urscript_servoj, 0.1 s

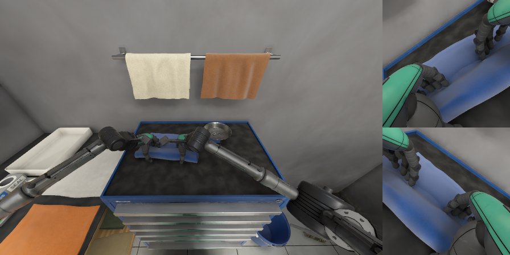R joints 46 21 -59 103 23 -73 57, 489 49 127, 2 21 -98, 98 18 6, 73, tips 15 4 125, 21 90 125, 4 94 124, -12 95 120, -27 91 108. L joints 31 53 -39 113 46 -59 37, 493 170 128, 1 -21 -98, -98 19 -5, 70, tips 14 -6 125, 21 -89 125, 4 -93 124, -12 -94 121, -27 -87 109. Torso joints 359. Base. Head 0 36. Camera 100 0 578, 79 0 -61, 0 -100 0
servoj([0.7955, 0.3660, -1.0380, 1.7927, 0.4008, -1.2813, 1.0018]) # right
rq_move(61) # right
set_thumb([0.015, 0.004, 0.125]) # right
set_index([0.021, 0.090, 0.125]) # right
set_middle([0.004, 0.094, 0.124]) # right
set_ring([-0.012, 0.095, 0.120]) # right
set_little([-0.027, 0.091, 0.108]) # right
servoj([0.5334, 0.9234, -0.6730, 1.9747, 0.8015, -1.0367, 0.6522]) # left
rq_move(69) # left
set_thumb([0.014, -0.006, 0.125]) # left
set_index([0.021, -0.089, 0.125]) # left
set_middle([0.004, -0.093, 0.124]) # left
set_ring([-0.012, -0.094, 0.121]) # left
set_little([-0.027, -0.087, 0.109]) # left
set_torso([0.359])
set_base([0.000, 0.000, 0.0000])
set_head([-0.0011, 0.6294])

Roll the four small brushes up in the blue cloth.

servoj([0.7996, 0.3591, -1.0365, 1.7771, 0.4038, -1.2748, 0.9965]) # right
rq_move(60) # right
set_index([0.021, 0.089, 0.126]) # right
set_middle([0.004, 0.097, 0.124]) # right
set_ring([-0.013, 0.092, 0.121]) # right
servoj([0.5423, 0.9123, -0.6769, 1.9607, 0.8018, -1.0385, 0.6462]) # left
rq_move(66) # left
set_middle([0.003, -0.094, 0.124]) # left
set_ring([-0.013, -0.094, 0.121]) # left
set_little([-0.027, -0.089, 0.109]) # left
set_base([0.000, 0.000, 0.0001])
set_head([-0.0031, 0.6291])
